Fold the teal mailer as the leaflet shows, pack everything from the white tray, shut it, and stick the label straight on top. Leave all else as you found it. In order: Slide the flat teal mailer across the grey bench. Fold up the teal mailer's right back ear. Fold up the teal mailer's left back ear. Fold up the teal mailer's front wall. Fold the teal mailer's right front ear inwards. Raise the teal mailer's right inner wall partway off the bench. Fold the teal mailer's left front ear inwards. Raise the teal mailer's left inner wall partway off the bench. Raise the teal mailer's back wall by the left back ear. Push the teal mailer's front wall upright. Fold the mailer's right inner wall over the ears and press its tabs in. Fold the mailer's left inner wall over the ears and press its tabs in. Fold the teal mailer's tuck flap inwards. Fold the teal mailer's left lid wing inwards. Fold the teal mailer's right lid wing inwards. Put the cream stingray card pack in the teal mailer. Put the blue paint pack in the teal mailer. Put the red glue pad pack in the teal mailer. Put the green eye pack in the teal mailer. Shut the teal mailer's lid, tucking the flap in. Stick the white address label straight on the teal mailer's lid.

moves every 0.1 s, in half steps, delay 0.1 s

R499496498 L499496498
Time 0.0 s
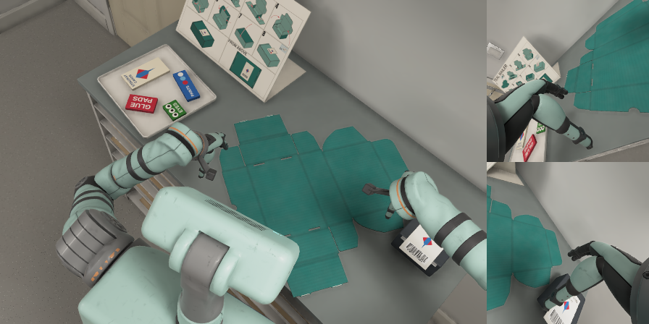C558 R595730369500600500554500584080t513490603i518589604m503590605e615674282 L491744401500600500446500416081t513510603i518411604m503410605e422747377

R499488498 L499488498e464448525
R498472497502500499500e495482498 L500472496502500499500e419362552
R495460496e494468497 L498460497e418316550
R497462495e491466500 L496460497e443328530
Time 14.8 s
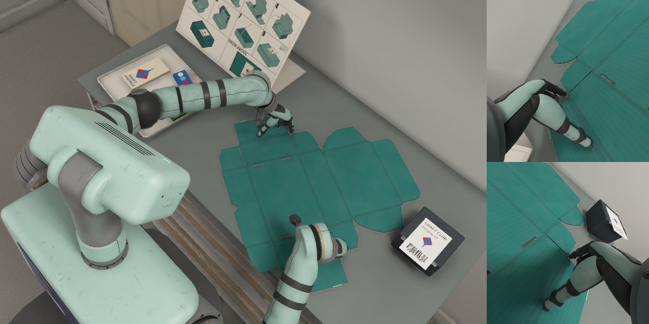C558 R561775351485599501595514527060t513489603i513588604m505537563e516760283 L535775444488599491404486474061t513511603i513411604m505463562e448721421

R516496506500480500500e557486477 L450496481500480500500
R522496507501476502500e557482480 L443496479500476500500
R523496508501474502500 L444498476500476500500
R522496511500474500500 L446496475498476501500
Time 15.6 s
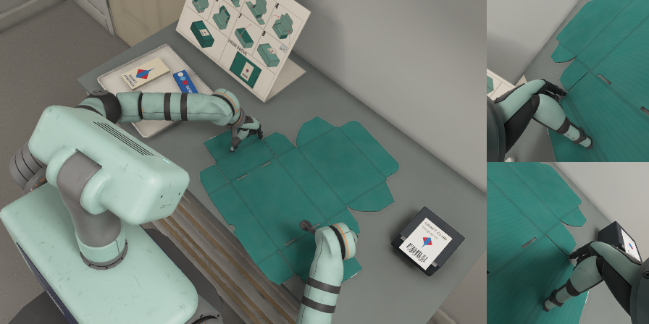C558 R569775356486599496580514558060t513489603i512587604m505537563e533754277 L513775434492599488419487443061t513511603i513411604m505463562e424727424

R514498517500476500500 L453498467498476501500
R508498511502486499500i500502499 L472498481498486501500
L491498491
R499496498500500500500
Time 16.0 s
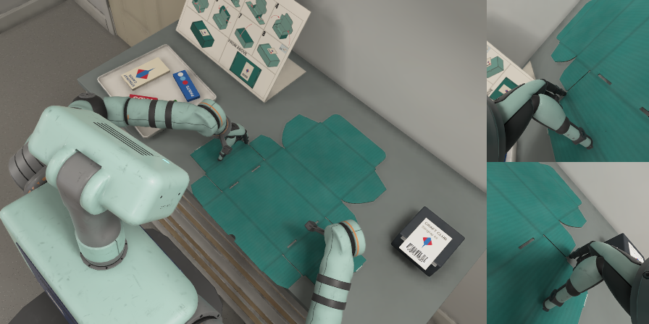C558 R571775359486599494572514568060t513489603i513587604m505537563e538751278 L505775429494599487427486433061t513511603i513411604m505463562e415729423

Ri500503499 L500498500500500500500
Ri500504499
Ri500503499 L499496498 B499500500
B490500500
B475500500
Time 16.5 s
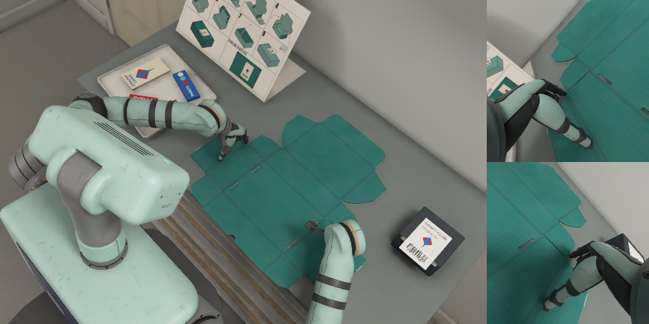C558 R571775359486599494572514568061t513489603i513589604m505537563e538751278 L505775429494599487428486432061t513511603i513411604m505463562e415729423

B462500500
Ri501495502 Li500505502 B456500500
Ri501495502 B459500500
Ri500498501 B471500500
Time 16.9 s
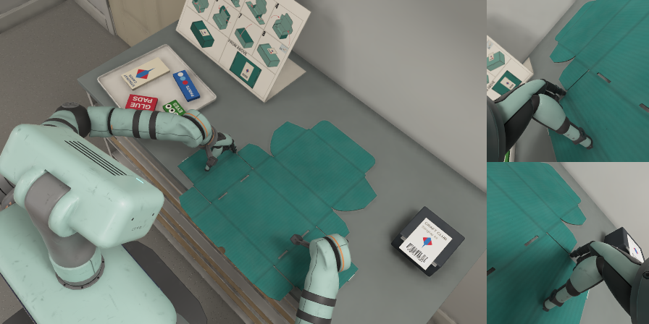C558 R560774348487599494572514568061t513489603i513590603m505537563e527752267 L494774418494599487427487433061t513511603i513410604m505463562e404728413

Li500499500 B487500500
Ri500501500
hold
hold
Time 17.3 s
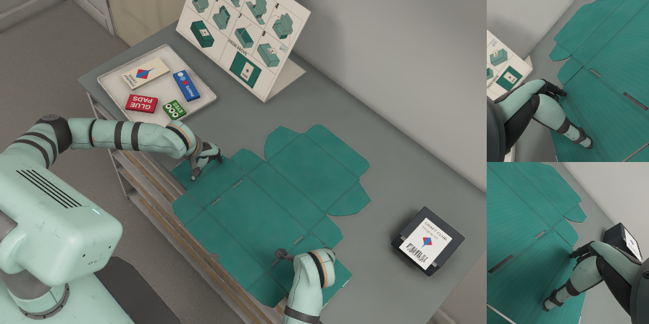C558 R554774343486599494572514568061t513489603i513588604m505537563e522751263 L488774413494599487427486433060t513511603i513412604m505463562e399729407

hold
hold
hold
hold
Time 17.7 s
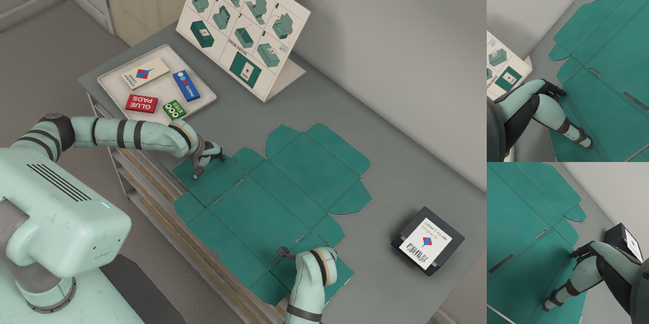C558 R555774343487599495572513568061t513489603i513589604m505537563e522751263 L488774413494599487427487432061t513511603i513411604m505463562e399729408

hold
hold
R524492520 L519492523
R546490538500498500500 L537490542i500499500
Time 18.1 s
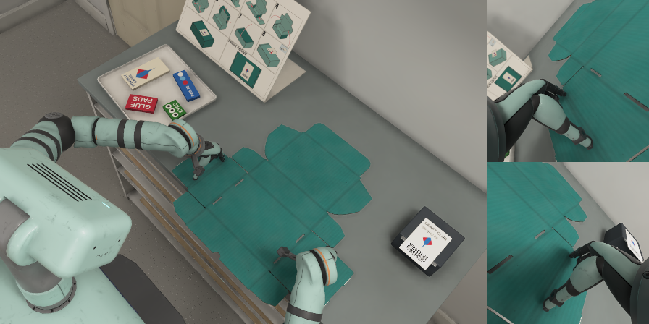C558 R555774343487599494572514568061t513489603i513589604m505537563e522751263 L488774413494599487427487432061t513511603i513412604m505463562e399728408

R534504528 L529504531500498500500
R512516506 L510516510
R499508498 L498510497
hold
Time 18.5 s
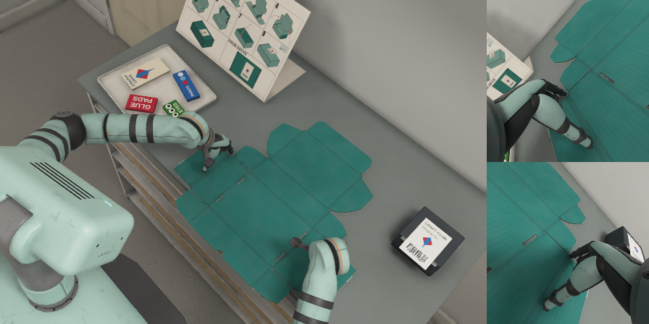C558 R562775349487599494571514569060t513489603i513588604m505537563e526748268 L494775420494599487428487432061t513511603i513412604m505463562e405728408

R499504498i499500500
Li500502501
R498504497 L497504500i500502501
R489502488i500499500 L488502489
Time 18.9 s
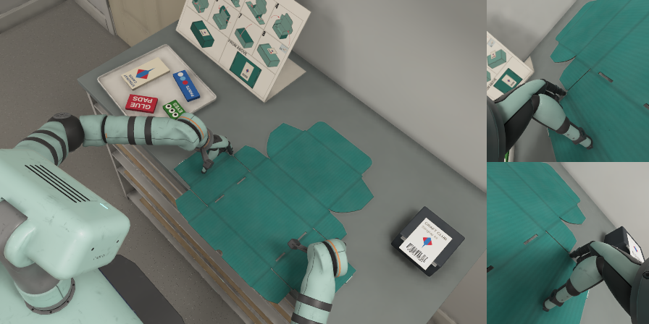C558 R561775349487599495571513569061t513489603i513590603m505537563e526748268 L494775419495599487428488432062t513511603i513410603m505463562e404728408

R478500479i500498501 L480500478i500503501
R470498475 L474498470
R469496473i500492503 L471496469i501508503
R477496482i501491504 L481496479498502501500
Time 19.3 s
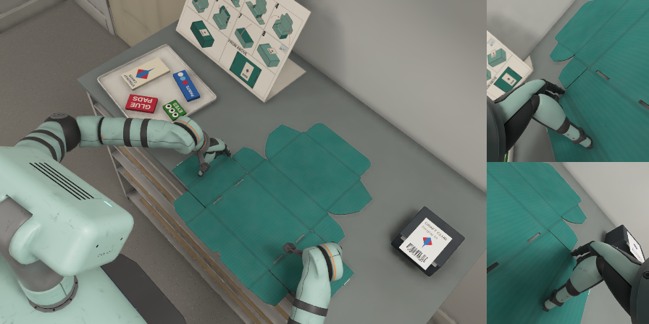C558 R558776346487599495571513569064t513489603i512595601m505537563e523751264 L491776416495599487428487432063t513511603i513406602m505463562e401729408

Ri501492503 Li501508503
hold
Ri501494502 L499500498i500506502
R500498497500500503500 L498494497500502500500
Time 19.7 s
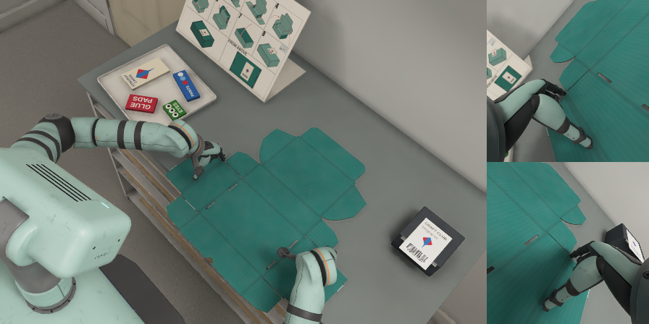C558 R555775344487599495571513569061t513489603i513589604m505537563e522751263 L488775414494599487428487432061t513511603i513411604m505463562e399729407

R505496494509500513500 L501470492503516498500
R513492491519498523500 L506446481507530495500
R518490490521498527500 L516454457508534494500i500498499
R519490492522498528500i499500500 L523478432509534491500i500496499
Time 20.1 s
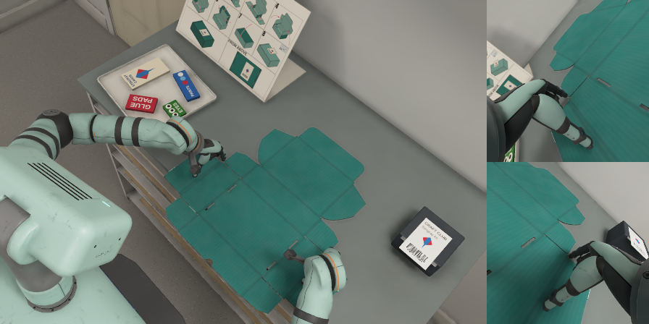C558 R556775343478598501570515570059t513489603i514586605m505537563e523751261 L489769412495599490420490441059t513511603i513416605m505463562e398726409

R519492496522498528500i499504499 L529492419509536491500i500496499
R519492499524500527500 L531498412507536493500
R517496500523500526500i500503499 L530500413507534493500i500499500
R518500502523498526500 L530500413509536491500
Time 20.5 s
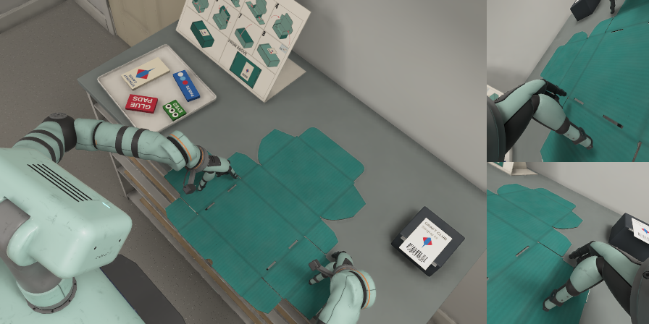C558 R560773343458589517566517574060t513489603i513588604m505537563e525750259 L496767396499600498406499465061t513511603i513411604m505463562e402729407

R518498505524498527500 L530500413509536491500
R516498506522500524500 L528504417507534493500
R510500503513500515500 L522522438507526493500
L514536464505514494500
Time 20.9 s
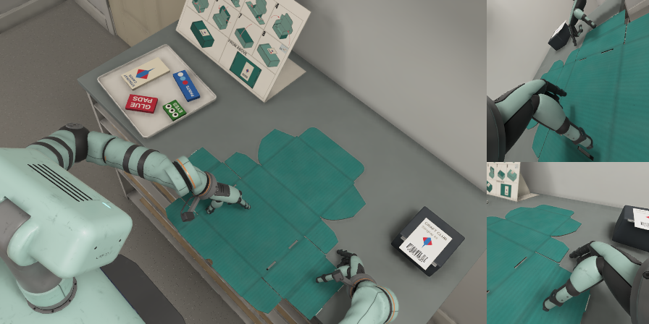C558 R564773345441574531561517577061t513489603i513589604m505537563e526749260 L503768377506600504401506491060t513511603i513412604m505463562e409734403

L505526482502506496500
R497496500
hold
hold
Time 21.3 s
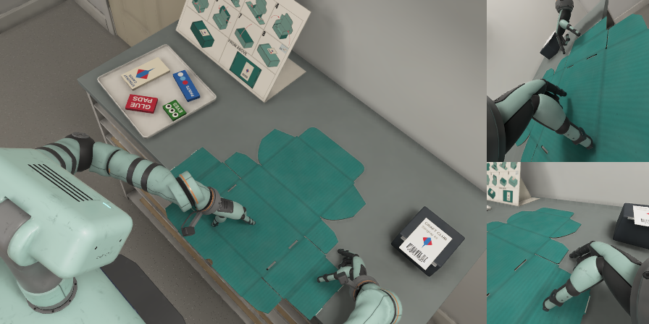C558 R564773345439572532561517578061t513489603i513589604m505537563e526749260 L505773372509599507400509498060t513511603i513412604m505463562e411737400

L496508498504498495500
R499498498500498500500 L495520496508498490500
L494514495511498488500
R497498502499498498500 L492508496512500486500
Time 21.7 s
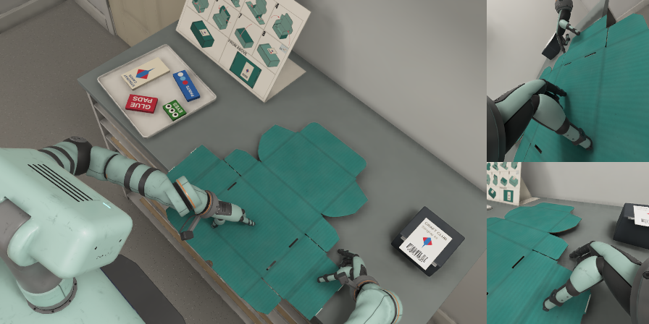C558 R564773345439572532560517578061t513489603i513589604m505537563e526749261 L505775372513599510401514498061t512511603i513412604m505463562e409739398

R490496510 L494506499508500490500
R484496519500500500500 L497506502504500495500
R479498522 Lt503499501
R478496520 L498508501499500498500t503498501
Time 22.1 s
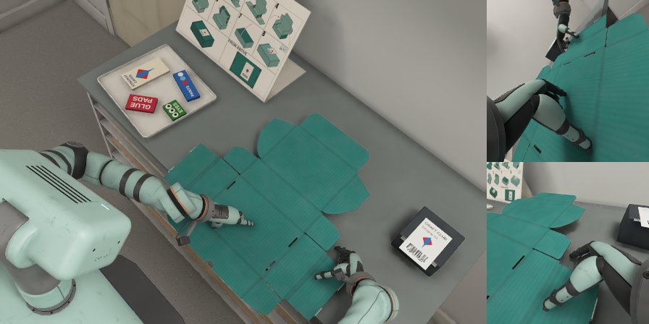C558 R562773347439573531560517578061t513489603i513589604m505537562e526749262 L504775371518597516402519499062t511512603i513412604m505463562e407741397

R483494514502502499500 L500508503490500507500t503498501
R490486510502502496500 L502508506481500518500
R488468511496498491500 L503508508478500520500t504498501i500499500
R481452518490492485500e513490515 L502508506478500520500t504497501
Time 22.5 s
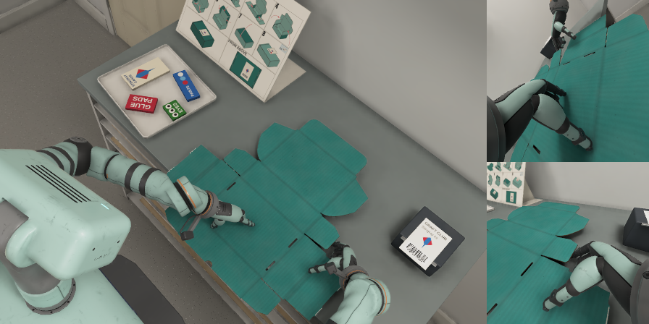C558 R559771350441574532561515578061t513489603i512590604m505537562e525750263 L505776371509599506400509497062t512512603i513411604m505463562e409739398

R472450527489490481500i501499500 L500506503486498512500
R467458533489490481500 L498506501495498503500i500499500
R463470538491490480500i501500500
R458484541491490480500
